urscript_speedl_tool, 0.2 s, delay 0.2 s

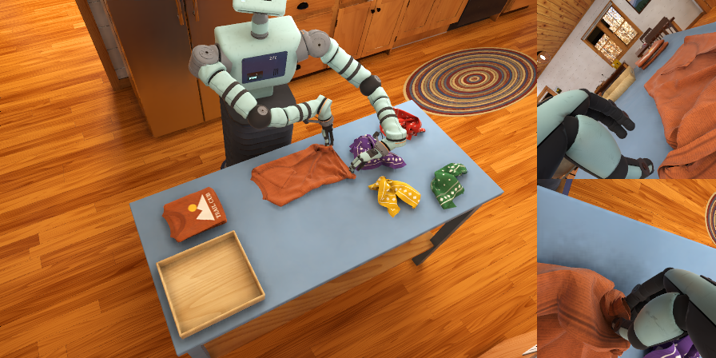R 303 1221 1023, 14 69 -71, 42 61 67, 0, tips 14 37 102, 18 48 105, 3 47 104. L 394 1185 871, -36 91 -21, 78 42 47, 35, tips 13 -15 104, 18 -63 105, 4 -63 105. Base. Camera 2098, 2 82 57, 100 -3 0

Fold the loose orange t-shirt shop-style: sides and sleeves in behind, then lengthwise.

speedl(in_tool([-0.021, 0.010, 0.001, 0.00, 0.00, 0.00]), a=5) # right
rq_move(255) # right
set_thumb([0.000, 0.000, 0.000]) # right
set_index([0.000, 0.000, 0.000]) # right
set_middle([0.000, 0.000, 0.000]) # right
speedl(in_tool([0.038, -0.028, -0.075, -0.18, -0.07, -0.18]), a=5) # left
rq_move(143) # left
set_thumb([0.000, 0.000, 0.000]) # left
set_index([0.000, 0.000, 0.000]) # left
set_middle([0.000, 0.000, 0.000]) # left
set_base([0.000, 0.000, 0.00])
